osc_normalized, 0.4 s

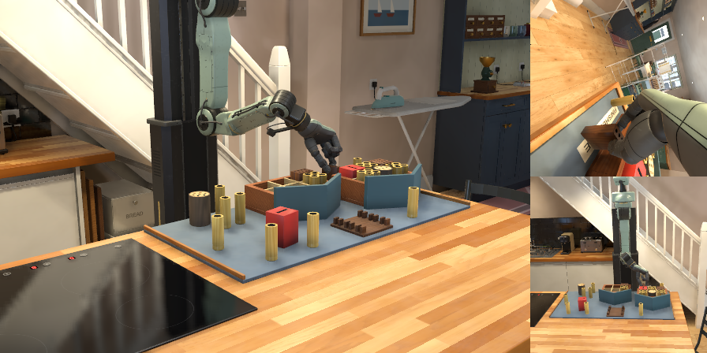R 464 133 1020, 50 5 -87, -10 99 0, 5, tips 19 39 149, 21 74 150, 8 52 86, -13 48 76. Base. Camera 1713 -1405 1494, -69 68 -25, 71 71 0

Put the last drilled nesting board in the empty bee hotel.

[0.006, -0.001, 0.025, 0.000, 0.000, 0.000, 1.00, 0.000, 0.000, 0.000, 0.004, -0.009, -0.001, 0.000, 0.000, -0.018, 0.000, 0.006, -0.017, 0.000, 0.000, 0.000]
